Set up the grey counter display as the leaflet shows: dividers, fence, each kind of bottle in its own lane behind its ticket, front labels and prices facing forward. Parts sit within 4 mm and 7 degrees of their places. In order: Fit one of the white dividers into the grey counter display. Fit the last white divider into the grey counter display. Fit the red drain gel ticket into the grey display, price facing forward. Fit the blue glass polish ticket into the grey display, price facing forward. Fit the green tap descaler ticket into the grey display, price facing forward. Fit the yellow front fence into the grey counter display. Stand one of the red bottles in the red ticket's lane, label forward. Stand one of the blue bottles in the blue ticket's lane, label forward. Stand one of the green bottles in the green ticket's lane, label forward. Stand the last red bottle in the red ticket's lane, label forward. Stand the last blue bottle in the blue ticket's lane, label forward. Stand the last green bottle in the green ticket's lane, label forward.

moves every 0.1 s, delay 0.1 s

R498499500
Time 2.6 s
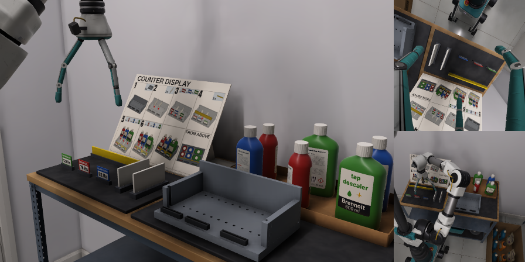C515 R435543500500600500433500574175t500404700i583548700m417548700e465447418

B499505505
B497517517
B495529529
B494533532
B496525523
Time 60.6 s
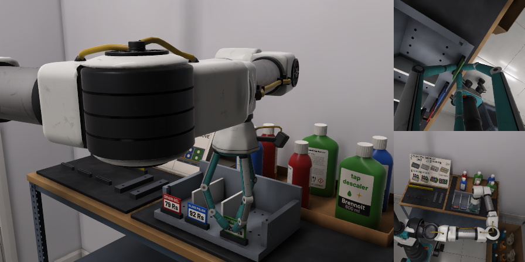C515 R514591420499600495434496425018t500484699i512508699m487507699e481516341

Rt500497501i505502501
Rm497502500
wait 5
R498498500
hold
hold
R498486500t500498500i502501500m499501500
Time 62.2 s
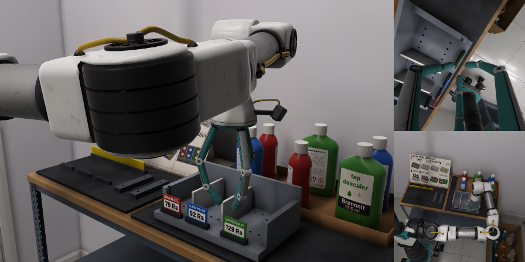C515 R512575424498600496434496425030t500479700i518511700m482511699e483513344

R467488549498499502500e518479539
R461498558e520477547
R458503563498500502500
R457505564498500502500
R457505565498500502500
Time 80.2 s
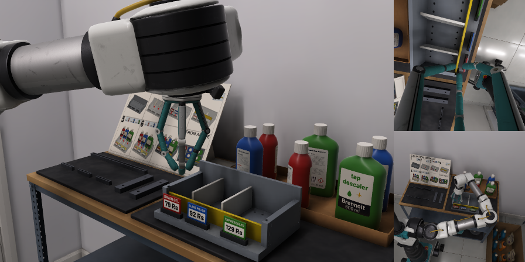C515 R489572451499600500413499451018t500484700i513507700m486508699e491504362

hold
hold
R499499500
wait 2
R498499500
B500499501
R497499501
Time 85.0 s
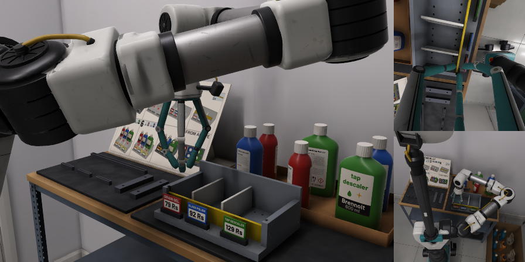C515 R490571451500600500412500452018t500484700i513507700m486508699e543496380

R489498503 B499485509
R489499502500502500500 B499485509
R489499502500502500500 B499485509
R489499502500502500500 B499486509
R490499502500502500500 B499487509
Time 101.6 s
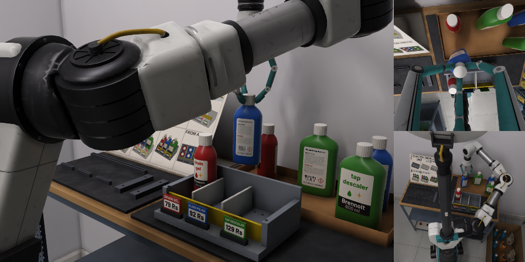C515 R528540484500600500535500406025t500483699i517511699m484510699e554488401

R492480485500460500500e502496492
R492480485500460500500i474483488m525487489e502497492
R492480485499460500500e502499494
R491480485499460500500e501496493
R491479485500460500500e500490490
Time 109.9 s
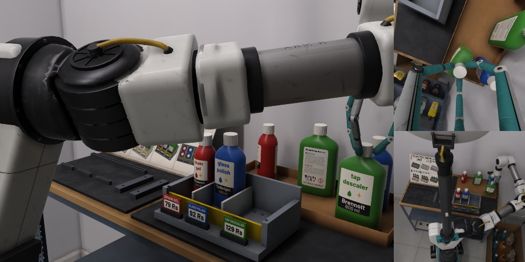C515 R584561444500600500573500568028t500482700i518511700m481511700e565506358

Ri495497500
Rt500508497i491495497m511494496
Rt500516495i485491494m519489493
Rt500517494i483490492m521488492
hold
R499497500t500515495
R499490499
R499481499
R497465500t500515495i481489493m521487492
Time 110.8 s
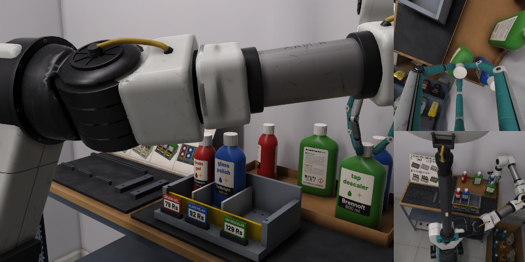C515 R584560444500600500573500568025t500484699i517510699m482511700e565505359

R494452499t500517494i479487491m524485490e498485508
R484447499500499500500t500519493i476486490m526483489e497483507
R471451498500497500500t500520493i475485489m527483488e497484504
R454459497500496500500e497487501
R441465496500495499500i475486489
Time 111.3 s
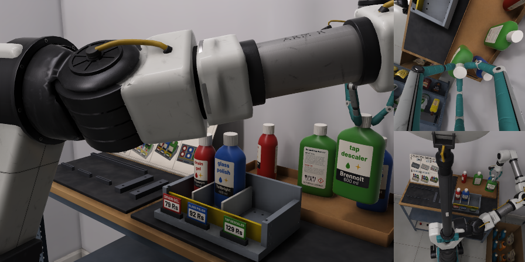C515 R578542444500600500572500570025t500484699i517510699m482511699e564498361

R433468495500494500500
R431469495500494500500
R432470495500494501500
R436474495500494501500
R444487496499495501500e498491507
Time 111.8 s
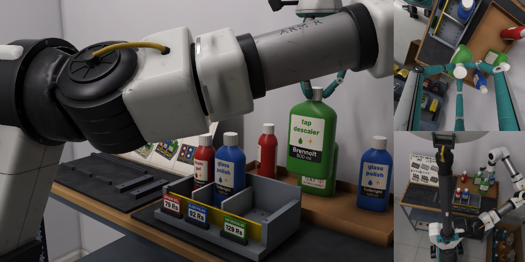C515 R549529443501600501565499576025t500484699i517510699m482511699e562493364

R454502497499496500500e499495504
R468515498
R481521498500499501500
R491516498i474486489m527482488
hold
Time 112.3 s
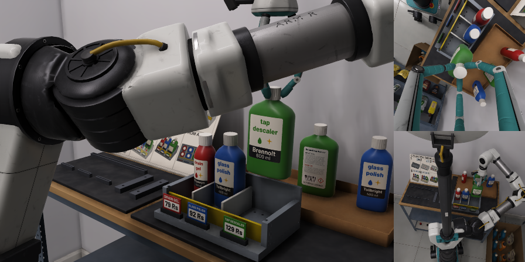C515 R533533442501600500562500579025t500484699i517510699m482511699e562493365

hold
hold
R498505500500501499500
R498514499500502499500
R498526499
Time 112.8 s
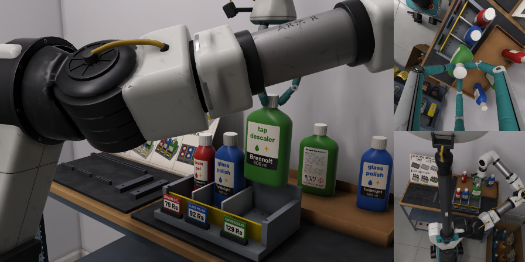C515 R533536442501600500562499578025t500484699i516510699m482511699e563495364

R499533499
R499537499
R498535500e503513489
R498527499
R498518499
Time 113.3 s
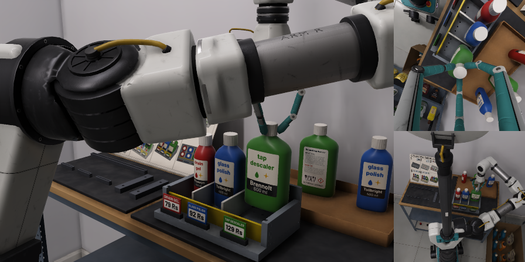C515 R533552442501600500563500577025t500484699i516510699m482511699e564500361

R498508499
hold
hold
hold
hold
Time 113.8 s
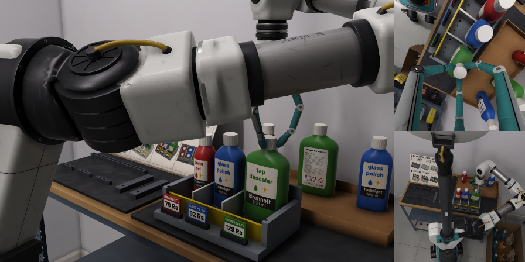C515 R533556442501600500563499577025t500484699i516510699m482511699e564501361

Rt500493500i507504500m495502500
Rt500494499m493504500
Ri506504499
R499500499t500492500i507504500m492505500
R499501500t500490501m496502500
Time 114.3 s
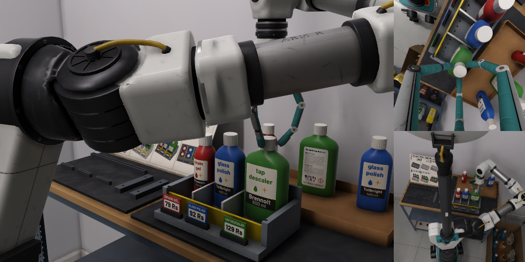C515 R533555442501600500563499577039t500478698i523513699m475514699e564501361

Rt500493501m498501500
Rt500497501m501500500
Ri500500501
hold
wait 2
R498487499
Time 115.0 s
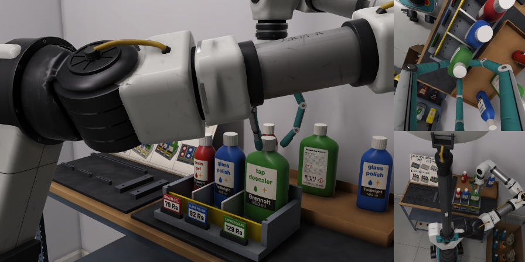C515 R533556442501600500563499577050t500469699i527516700m473516699e564501361

R499475500
R499462504500502500500
R500457510500505500500
R503462523500509500500
R505473535500513499500e494480529
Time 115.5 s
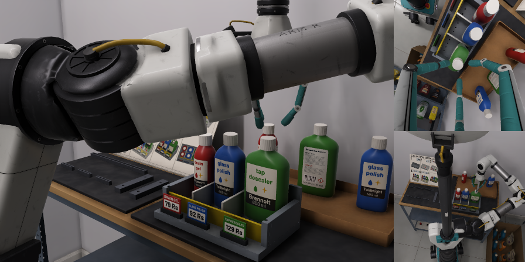C515 R534542445500600500567499574050t500469699i527516700m473516699e563496366

R508490548500518499500e492481537
R509503557500521500500
R510512563500524500500
R511516566501525500500
R512516567501526499500e485496550
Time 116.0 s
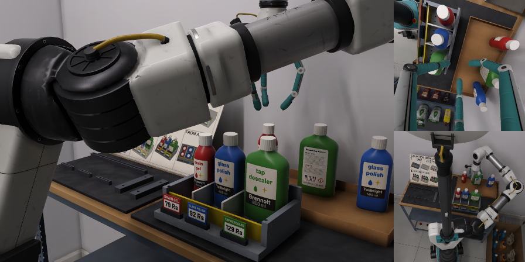C515 R539543471500600499587501548050t500469699i527516700m473516699e559489387

R512516567501525499500
R512516567501525499500
R511517566502525499500
R510517560502523499500
R508517551502520499500
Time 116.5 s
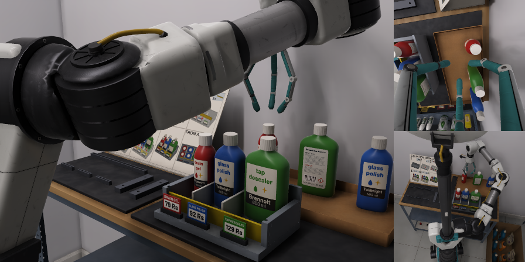C515 R545551501500600499599500512050t500469699i527516700m473516699e549490412

R506519535501514499500
R503521519501508499500
R501515507
hold
R499501499
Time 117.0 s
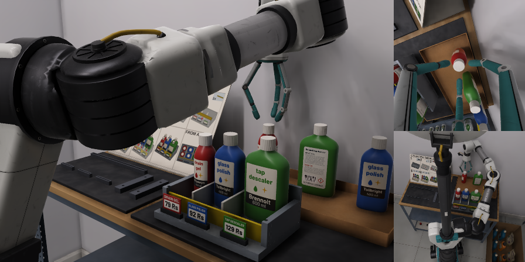C515 R547558510500600500600500499050t500469699i527516700m473516699e544494421

hold
hold
R497508499t500502500i497498500m502498500
R495516498t500505500i495497500m504497500
R496521498
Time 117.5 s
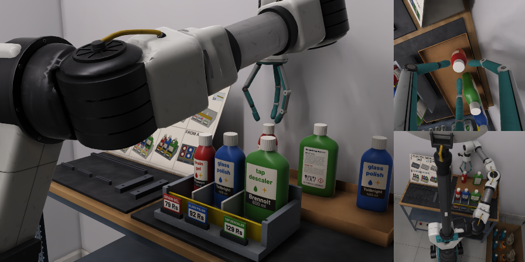C515 R547561510501600500600499499044t500471699i524514700m475514699e545495421

R498519499t500504500i495497500m504498500
R498512499t500504500i495497500m504498500
Rt500504500i495497500m504498500
Rt500504500i495497500m504498500
Rt500504500i499499500m504498500
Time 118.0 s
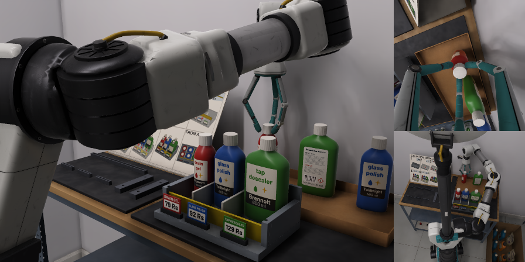C515 R547567510501600500600499499031t500478699i518510700m480511699e546498420

Rt500504500m499500500
Rt500504500i500500499m499500500
Rt500505500
Rt500505498i490494497m510494497
Rt500510496i482490494m517490494
Rt500513495i479488492m521488493
Rm520490493
R499497499t500514495i479489492m521490492
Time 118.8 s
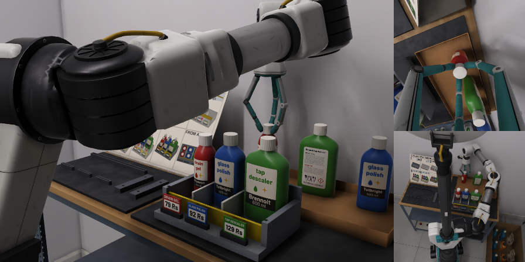C515 R547567510501600500600499499025t500483699i517509699m482510699e546498420

R499490499i478489492
R499480499m522489492e496491502
R497464499t500515495i476488490m523488491
R495451497500499500500t500517494i473486489m526486490
R486448489500494500500i472485488m527486489
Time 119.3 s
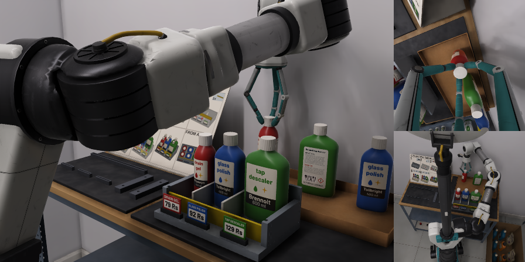C515 R547557510500600500600500499025t500484698i517509699m482510699e544493420

R477450478500488500500
R466454467500482500500
R459454460500478500500
R455455456500476500500e508480473
R454455455500475500500e506481475
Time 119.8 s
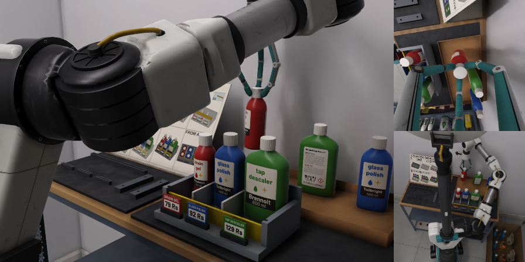C515 R532536497501600501597499526025t500484698i517509699m482510699e547483410

R454455455499475501500e503482479
R454457455499475501500e502485481
R455464457499476501500e502488483
R454473457499476500500e501486482
R452482454499474500500i472486488m527487489e501486480
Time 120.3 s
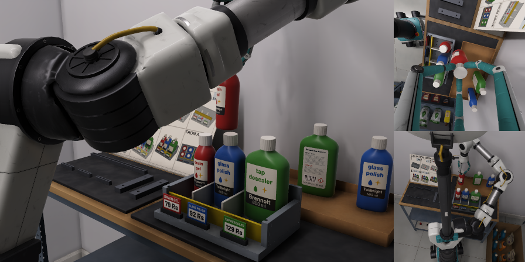C515 R512520477500600501580499560025t500484698i517509699m482510699e548475400

R450490452499473500500e502490482
R454499455499475500500e504497485
R462507463499480501500e505503491
R474517476499487501500e507508494
R484521486499492501500
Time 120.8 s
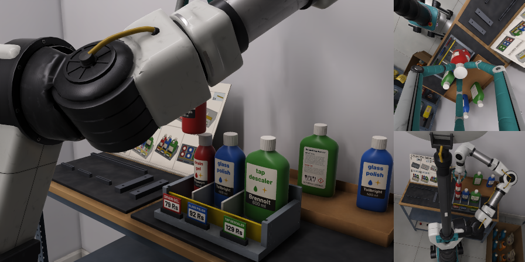C515 R494521460500600501555499584025t500484698i517509699m482511699e549472395

R493516494
R496507498
hold
R498498499i471487489m528487489
hold
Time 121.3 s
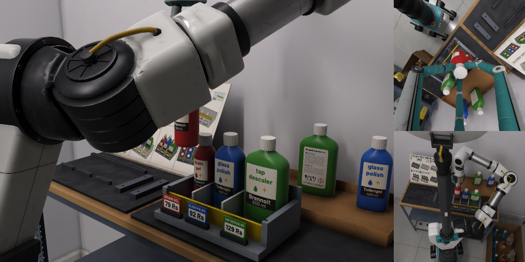C515 R492525458500600500552500586025t500484698i517509699m482511699e550474395

R499499499501500500500
R499504499502501499500
R500510499503502498500
R500521499
R500531500502501499500
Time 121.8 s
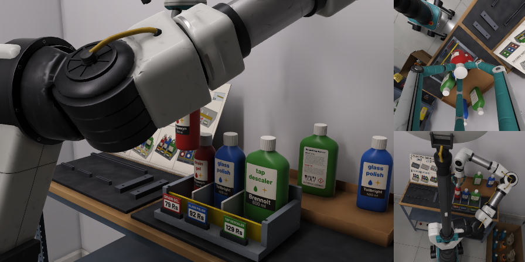C515 R493529458502600503553497585025t500484698i517509700m482511699e551476394

R499540499e510518497
R499546500e509518498
R498548499e509519499
R498547499e508520501
R498541499e507518501
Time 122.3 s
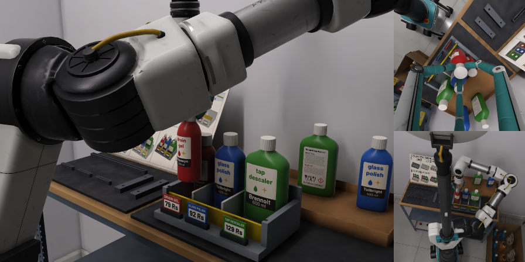C515 R493550458502600503553496584025t500484698i517509700m482511699e554483394

R498534499
R498525499
R498517499t500515495i470488488
R499508500
hold
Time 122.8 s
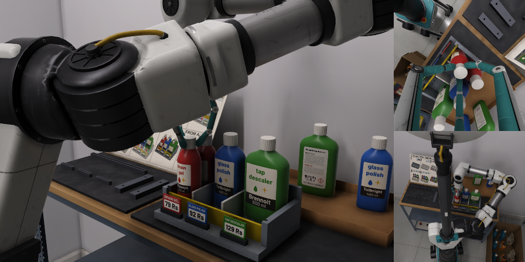C515 R493562458502600504553496584025t500484698i517510700m482511699e556488395

hold
hold
Rt500492500i505503500m494503500
Rt500493500i506504500m493504500
Rt500494499i506503499
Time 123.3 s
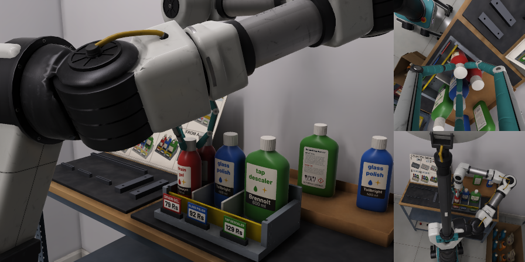C515 R493562458502600504553496584033t500479698i519511699m479513699e556488395

R498499499t500492500i507504500m492505500
Rt500492501i506503500m496502500
Rt500494502m499501500
Ri502501500m501499500
Rt500499501
hold
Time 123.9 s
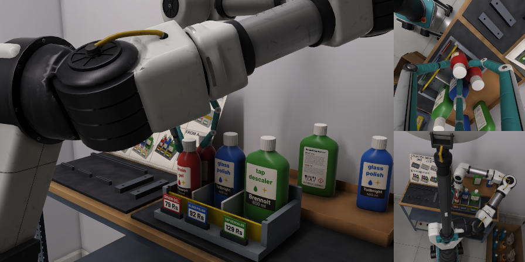C515 R493562458502600504553496584050t500469699i527516699m473516699e556488395

hold
R499487500
R500474500500501500500
R504460500500506500500
R510455500500513500500e498484487
R519462501500524500500
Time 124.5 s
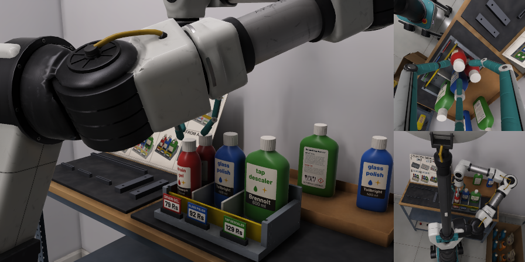C515 R494551458502600503559496581050t500469700i527516699m473516699e555485393

R527473502500532500500
R532487502499538500500
R535495502499540500500e506503482
R535499502500541500500e505503482
R535500502500541499500
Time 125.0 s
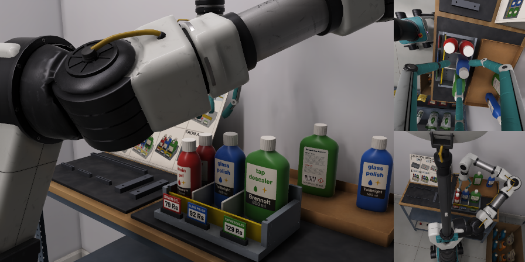C515 R509544459502600501593497537050t500469700i527516699m473516699e557483386

R535500502500541499500
R535500502500541500500
R535501502500541500500e505505486
R535501502500541500500e504504487
R534500502500541500500e503503489
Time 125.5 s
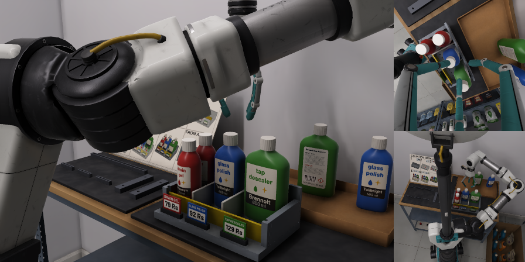C515 R525545460502600499596498473050t500469700i527516699m473516699e559485380

R534500502500541500500
R535500502500541499500
R535501502500541499500
R535501502500541499500
R535501502501541500500e502503493
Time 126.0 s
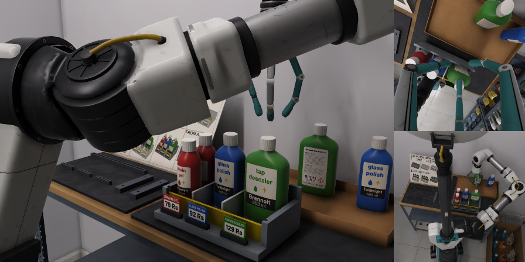C515 R542546461501600498561498421050t500469700i527516699m473516699e560487376

R535500502501541499500
R534500502501540499500
R534500502500540499500
R535500502500541500500
R535500501501541500500
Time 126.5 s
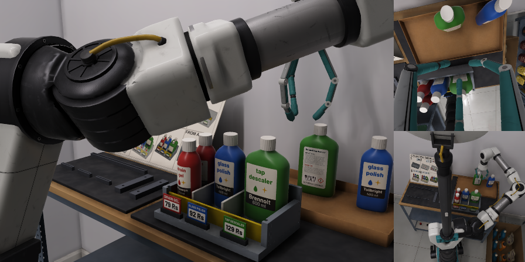C515 R558546462500600498502498400050t500469700i527516699m473516699e560488375

R535500501501541499500e500500500
R535501501501541499500
R534500502500541499500
R534500502500541499500
R534500502500541499500
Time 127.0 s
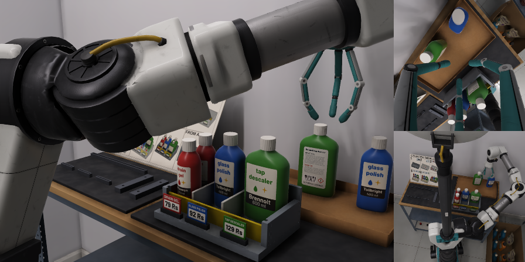C515 R575547463499600499441499419050t500469700i527516699m473516699e560488376

R535500502500541499500
R535500502500541499500
R535500502500540499500e497499512
R534501501501540499500
R532503502501539498500
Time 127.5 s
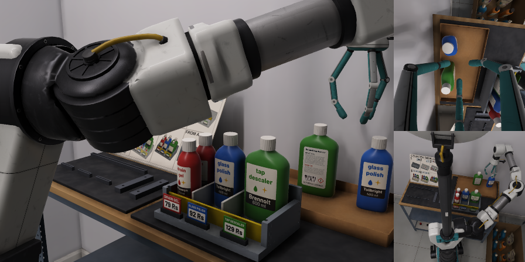C515 R590548463499600499407499464050t500469700i527516699m473516699e560488379

R530507501500536499500
R523514501500528499500
R515519501500519499500e503515509
R506515500e503513503
Re502509503
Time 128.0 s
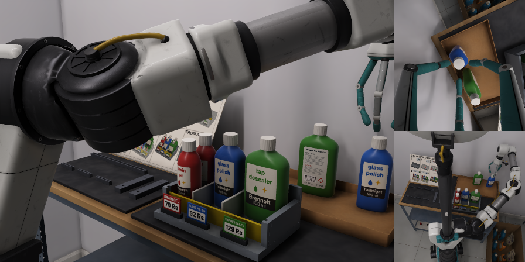C515 R601555464500600500400500510050t500469700i527516699m473516699e560491384

hold
hold
R498498499500500500500
R498500498t500503500i498499500m502499500
R498508498t500505500i496498500m504498500
R497516497t500505500
